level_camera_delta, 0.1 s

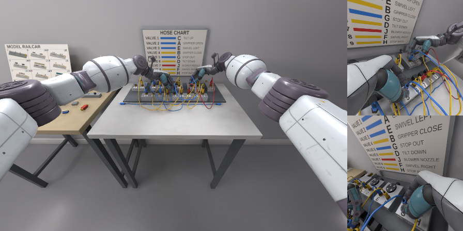R 132 351 796, -65 72 -24, -26 8 96, 0, tips 19 45 152, 24 70 154, 9 56 78. L 0 348 680, 62 71 -35, -37 -13 -92, 0, tips 19 -45 152, 27 -70 154, 9 -56 78. Base. Head 0 40. Camera 1272, 0 64 77, 100 0 0

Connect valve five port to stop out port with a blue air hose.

R501515502499500500500t506531487i506471486m500500501 L503513502499500500500t506470488i503527487m500500500 B500500500
